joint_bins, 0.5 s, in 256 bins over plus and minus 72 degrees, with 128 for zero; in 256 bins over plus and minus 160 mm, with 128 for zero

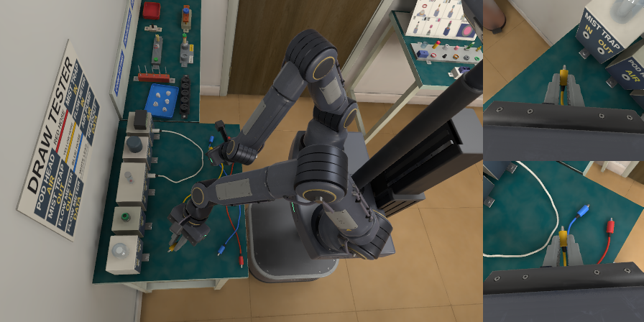R joints -39 46 -16 113 118 -47 133, 451 -137 70, 32 -46 -83, -82 -58 0, 11. L joints -33 48 -26 98 125 -36 102, 566 184 88, 41 39 -83, 69 -73 0, 11. Torso joints 494. Base. Camera 496 371 986, -14 -45 -88, -99 5 13

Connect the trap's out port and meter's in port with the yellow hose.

125 128 136 123 117 135 108 0 135 122 130 133 114 146 111 0 128 128 128 128
